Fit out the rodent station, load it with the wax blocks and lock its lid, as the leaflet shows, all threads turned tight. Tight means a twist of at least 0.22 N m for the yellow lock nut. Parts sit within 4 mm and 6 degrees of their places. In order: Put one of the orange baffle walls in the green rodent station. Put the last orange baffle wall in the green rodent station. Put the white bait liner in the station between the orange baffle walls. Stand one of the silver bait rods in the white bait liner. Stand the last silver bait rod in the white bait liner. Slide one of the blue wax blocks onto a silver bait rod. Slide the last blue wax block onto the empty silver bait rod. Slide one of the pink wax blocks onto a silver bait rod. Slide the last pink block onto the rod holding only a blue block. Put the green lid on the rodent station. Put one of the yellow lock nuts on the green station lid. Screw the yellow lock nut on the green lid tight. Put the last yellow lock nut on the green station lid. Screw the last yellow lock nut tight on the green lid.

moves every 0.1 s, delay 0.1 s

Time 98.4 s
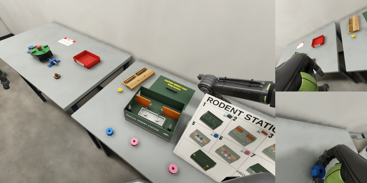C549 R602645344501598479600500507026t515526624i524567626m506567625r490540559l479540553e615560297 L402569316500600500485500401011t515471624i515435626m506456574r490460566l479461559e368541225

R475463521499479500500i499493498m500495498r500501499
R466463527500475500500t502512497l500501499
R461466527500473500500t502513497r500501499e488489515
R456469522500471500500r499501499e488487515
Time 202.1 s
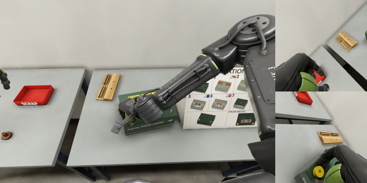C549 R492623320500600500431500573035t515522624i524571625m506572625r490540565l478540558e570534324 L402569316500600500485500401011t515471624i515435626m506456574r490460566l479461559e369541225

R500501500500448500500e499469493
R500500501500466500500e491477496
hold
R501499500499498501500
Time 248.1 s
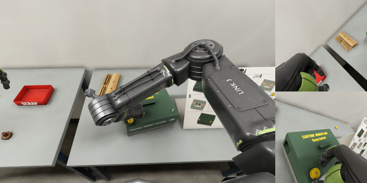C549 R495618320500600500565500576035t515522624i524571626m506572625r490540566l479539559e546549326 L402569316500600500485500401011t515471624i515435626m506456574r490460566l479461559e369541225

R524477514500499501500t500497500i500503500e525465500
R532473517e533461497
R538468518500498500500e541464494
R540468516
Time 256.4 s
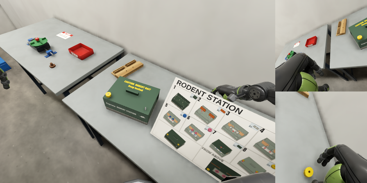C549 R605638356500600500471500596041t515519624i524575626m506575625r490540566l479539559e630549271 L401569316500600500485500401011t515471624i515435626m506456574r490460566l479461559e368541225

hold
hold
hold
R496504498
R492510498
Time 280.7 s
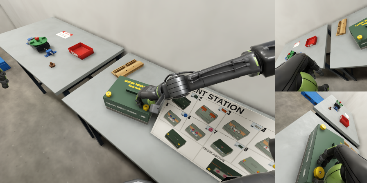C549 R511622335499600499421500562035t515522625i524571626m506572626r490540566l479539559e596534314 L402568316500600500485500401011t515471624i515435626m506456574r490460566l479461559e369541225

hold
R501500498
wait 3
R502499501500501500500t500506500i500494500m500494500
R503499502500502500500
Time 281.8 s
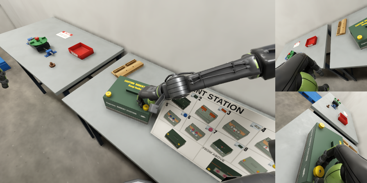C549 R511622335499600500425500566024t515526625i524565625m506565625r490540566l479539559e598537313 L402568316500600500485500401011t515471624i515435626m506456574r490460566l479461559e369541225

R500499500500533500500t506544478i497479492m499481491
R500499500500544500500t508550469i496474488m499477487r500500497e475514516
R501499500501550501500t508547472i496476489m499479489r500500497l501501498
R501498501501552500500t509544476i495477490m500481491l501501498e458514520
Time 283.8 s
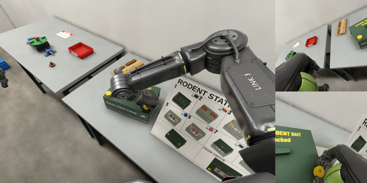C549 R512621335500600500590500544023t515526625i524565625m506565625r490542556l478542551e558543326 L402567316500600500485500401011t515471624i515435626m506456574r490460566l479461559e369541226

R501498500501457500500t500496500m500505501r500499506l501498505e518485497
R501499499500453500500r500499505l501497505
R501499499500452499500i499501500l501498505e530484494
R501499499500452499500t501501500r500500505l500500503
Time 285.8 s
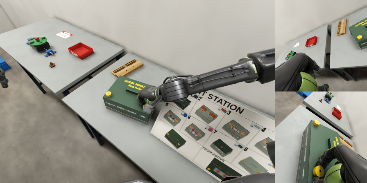C549 R511622335499600500436500576024t515525624i523564625m506564625r490540566l478539559e598540314 L402568316500600500485500401011t515471624i515435626m506456574r490460566l479461559e369541225

R501499500500541501500t509553466i496472487m499475485l501500497e474513515
R501499500501546501500t509550468i496473487m499476486r500500497
R500499501501547500500t510548471m501479489r500500497l500500498e460514518
R501498501500547500500t510542477i495477491m500482492r500500497l500500498e457508516
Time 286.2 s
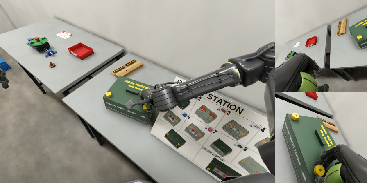C549 R511623335499600500484500599015t512531623i525563624m505561623r490540563l479539556e588547319 L402568316500600500485500401011t515471624i515435626m506456574r490460566l479461559e368541226

R501499501500547500500t509537482i495481492m500485493r500500497l500501498
R502499501500547499500t508530487i496485494m502489495r500500497l500501498e460512509
R502499501500547499500t508523492i496488496m503493497l500501498e462507507
R502499501500547500500t506515496i498491498m502497499r500501497l500501498e463491506
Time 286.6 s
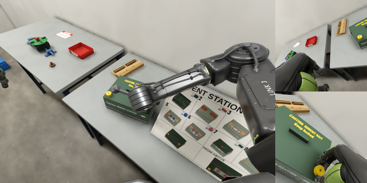C549 R512622335499600500550501587016t513530623i524563625m504560623r490540559l479540554e572551325 L402568316500600500485500401011t515471624i515435626m506456574r490460566l479461559e369541226

R501498501501544500500t505511498i497493499m501498500l500501498e466482505
R501498501501528500500t505510498i497494498m501499500
R501499501500511500500r499501499l500501499e492495501
R502499501
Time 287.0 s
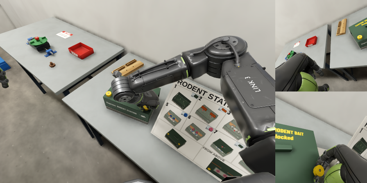C549 R512622335500600500589500546019t514529624i524564626m506561624r491541557l478541551e560547326 L402568316500600500485500401011t515471624i515435626m506456574r490460566l479461559e369541226

Rt504516495i498490497m500496498r499502500
Rt503515495i498491497r500501500
Rt501505499i500497500m500499500r501500500
R502499501501497500500t500499500i500501500m500501500r500499500
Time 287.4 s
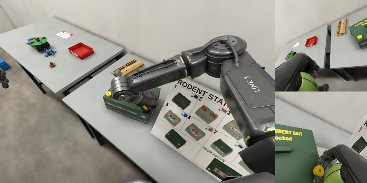C549 R512622335500600500589500545019t515529624i524564625m505561624r490543556l478542551e559547326 L402568316500600500485500401011t515471624i515435626m506456574r490460566l479461559e369541226

R502497501501488500500t500497500i500504500m500504500r500499500
R501496501500477500500t500495500i500506500m500506500
R501497501500465500500t500495500i500506500m501509501r500499502l500500503e515485498
R501498500500455500500m501507501r500499506l501498505
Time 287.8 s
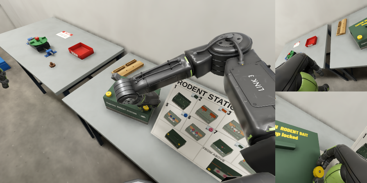C549 R512621335500600500576500565029t515524624i524569625m505566624r490542556l478542551e562545326 L402568316500600500485500401011t515471624i515435626m506456574r490460566l479461559e369541225

R501498499500450500500t500499500m501504501r500499505l501497505e529483494
R501498499500449500500l501498504
R501500499500449500500r500500502l500500503e540484489
R501501499500449500500r500500502l500500502e545493485
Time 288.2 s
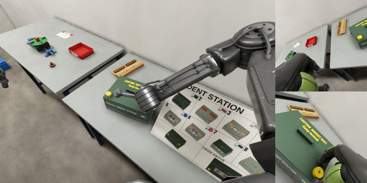C549 R511621336500600500513500599035t515522624i524571625m506572625r490540562l479539557e574538324 L402568316500600500485500401011t515471624i515435626m506456574r490460566l479461559e369541225

R500499499500449500500r500500502l500500502e549503481
R501500499500449500500r500500502e546506479
R501501500500449500500r500500502
R501502500500453500500r500500502
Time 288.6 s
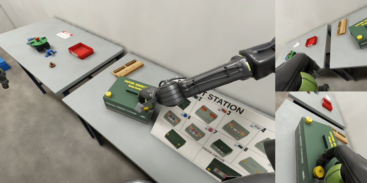C549 R511622335500600500442500581034t515522624i524571625m506572625r490540564l479539559e592537316 L402568316500600500485500401011t515471624i515435626m506456574r490460566l479461559e369541225

R500500501500471501500
R500499501500489501500
R500499500
hold
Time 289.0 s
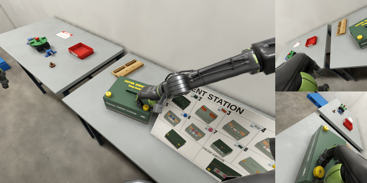C549 R511622335500600500416500555034t515522624i524571625m506572625r490540566l479539559e596531314 L402568316500600500485500401011t515471624i515435626m506456574r490460566l479461559e369541225

Rt500505500i500496500m500495500
R502499499500502500500
R501499500500503500500i500495500m500495500e505507499
R501499500500503501500t500504500i500495500m500495500
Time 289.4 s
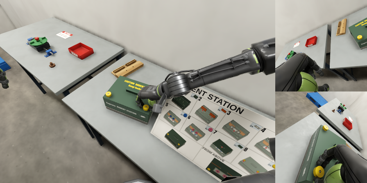C549 R511622335500600500418500557027t515526624i524568625m506568625r490540566l479539559e596532314 L402568316500600500485500401011t515471624i515435626m506456574r490460566l479461559e369541225

R501499499500505501500t500499500i500495500m500495500e504510499
R501499499500511500500t501514496i499495498m500494497r500500499e506520499
R501500499500520500500t504531489i498488496m499488494r500500497l500500498
R502500499500533500500t504531488i498489495m499489494l501500497
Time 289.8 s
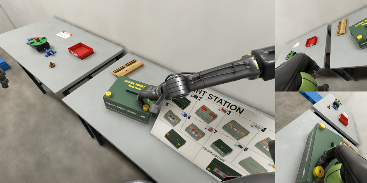C549 R511622335499600499425500567020t514527624i524563625m506562624r490540565l479539559e598537313 L402568316500600500485500401011t515471624i515435626m506456574r490460566l479461559e369541225

R501499500500545500500t506534486i498485495m499487494r500500497
R500499500500550500500t506536483i497482493m499485492r500500497l501501498e467518519
R500499500501551500500m499484492r500500497l500500498
R501499501501551500500t507538482i497479492m500482492r500500497l500500498e454511519
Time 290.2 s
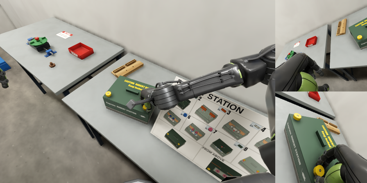C549 R511622335499600499480501598017t513530623i524563625m505562624r490540562l479540556e592546318 L402568316500600500485500401011t515471624i515435626m506456574r490460566l479461559e369541226

R501499501501552500500t507535484i497481493m500484493r500500497l500500498e452507517
R501499500500551500500t506532486i497483494m500486494l500501498
R501499500500551500500t507527490i497489496m499489496r500501498l500501498e459510508
R502499500500551499500t506521493i498491497m500492497r500501498l500501498e457492507
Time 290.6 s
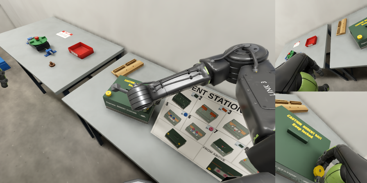C549 R512621335499600500553501585017t513530624i524562625m506561624r490540558l479540553e574551324 L402567316500600500485500401011t515471624i515435626m506456574r490460566l479461559e369541226

R501499500500548499500t505517495i498493498m500494498e460477506
R501499500500531500500t504514496i499494498m500495498r499501499l500501499e475482504
R502498500500512500500t504512497i499495499m500496499
R502499500t504514497i499492498m500494498r499502499
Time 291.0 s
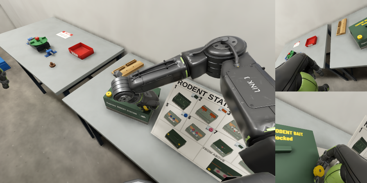C549 R512622335500600500589500545019t513529624i524563625m506562625r490541557l478542551e560547326 L402568316500600500485500401011t515471624i515435626m506456574r490460566l479461559e369541225

Rt504520494i498490497m500492497
Rt503516496i499492498m500494498
R501499500500499500500t501506498i500498499m500498499r500499500
R501499501500497500500t500499500i500502500m500502500
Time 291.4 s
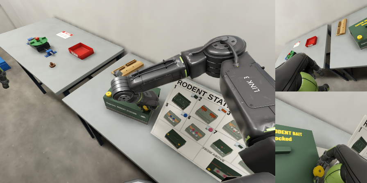C549 R512622335501600500590500544019t514528624i524563625m506561625r490543556l478542551e559547326 L402568316500600500485500401011t515471624i515435626m506456574r490460566l479461559e369541225

R501497501500488501500t500497500i500504500m500504500
R501496500500477501500t500495500i500506500m500506500
R501497500500465500500t501494500i500507500m500509500r500498503l501498503e514486498
R501499499500455500500t501496500m500507500r500499506l500499503
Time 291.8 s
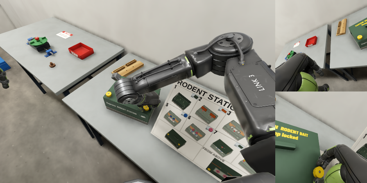C549 R512622335500600500576500565028t513524624i524568625m506566625r490541556l478542551e562545326 L402568316500600500485500401011t515471624i515435626m506456574r490460566l479461559e369541225

R501499499500450500500t501499500l500498505e529482494
R501498499501449500500m500501500r500500503
R501499499501450500500r500500502l500500502e538485489
R501500499500450500500r500500502l501500502e545494485
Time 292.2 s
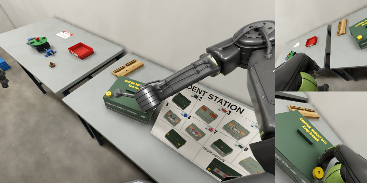C549 R511621336500600500513500599035t514521624i524572625m506572625r490540562l478539556e574537324 L402568316500600500485500401011t515471624i515435626m506456574r490460566l479461559e369541225

R500499499499449500500r500500502e550503481
R501500499500449500500r500500502e547507479
R501501500500449500500r500500502l500500502
R501502500500453500500
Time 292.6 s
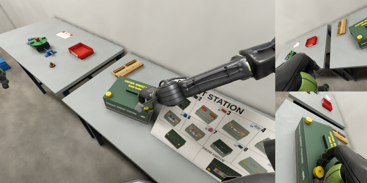C549 R511622335500600500442500581035t514521624i524572625m506572625r490540565l479539558e593537316 L402568316500600500485500401011t515471624i515435626m506456574r490460566l479461559e369541225

R500500501500470501500
hold
hold
hold
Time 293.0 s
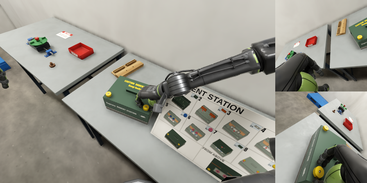C549 R511622335500600499417500555035t514521624i524572625m506572625r490540566l478540560e596531314 L402568316500600500485500401011t515471624i515435626m506456574r490460566l479461559e369541225

Rt501505500i500495500m500495500
R502500498500502500500i500491500m500490500
R501500499500504500500i500496500m500496500e506510499
R501499499500506500500t500504500i500496500m500496500e508515498
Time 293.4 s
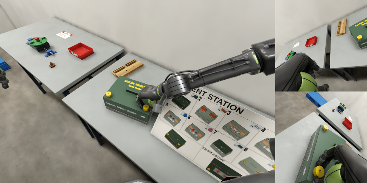C549 R511622335500600499418500557025t515525624i524565625m506565625r490540566l478540560e596532314 L402568316500600500485500401011t515471624i515435626m506456574r490460566l479461559e369541225

R501499499500511500500t500501500i500501500m501500500e509522498
R501499499501519500500t501515496i499493498m500493498r500500499l501500499
R502500499500533500500t503531488i498485495m499485494r500500497l501500497
R502500500500545500500t505538483i497480493m499481491e481521513
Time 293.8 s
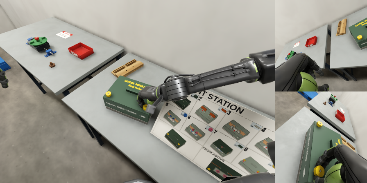C549 R511622335500600500433500574020t515529624i524564625m506564625r490540565l479540559e599540313 L402568316500600500485500401011t515471624i515435626m506456574r490460566l479461559e369541225

R501499501501550500500t505537482i497480492r500500497l501500497
R501499501501552500500r500500497l500500498e459513521
R501499501500552500500l500500498e454510519
R501499501500551500500t506534484i496483493m498484492r500500497l500500498e453508516 Le500496499
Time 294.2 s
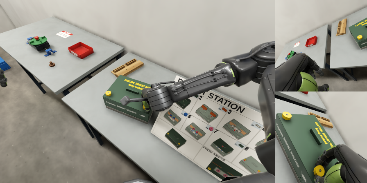C549 R511621335499600500499500600017t514530623i525562625m507562624r490540561l479540555e587547320 L402567316500600500485500401011t515471624i515435626m506456574r490460566l479461559e369541226

R502499501501551500500t506528488i496487495m499487494l500501498
R502499500501552500500t506523492i497490497m499490496r500501497l500501498e460508509
R502499500500551500500t506520494i498492498m500492497l500501498e458491507
R502499500500548500500t505518494m500493497r500501498l500501498e461477506
